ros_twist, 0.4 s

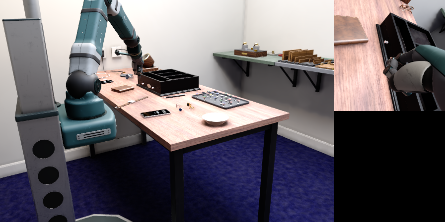R 420 467 104, -4 -5 -100, 63 78 -6, 0, tips 33 78 94, 29 107 124, 5 40 64. Base. Camera -80 -1011 419, 39 87 -31, 91 -42 -3

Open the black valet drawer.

twist: {linear: {x: 0.015, y: 0.203, z: -0.024}, angular: {x: -0.03, y: 0.00, z: 0.17}}
gripper: {position: 0.000}
thumb: {thumb_x: 0.000, thumb_y: 0.000, thumb_z: 0.000}
index: {index_x: 0.000, index_y: 0.000, index_z: 0.000}
middle: {middle_x: 0.000, middle_y: 0.000, middle_z: 0.000}
cmd_vel: {linear: {x: 0.000, y: 0.000}, angular: {z: 0.000}}
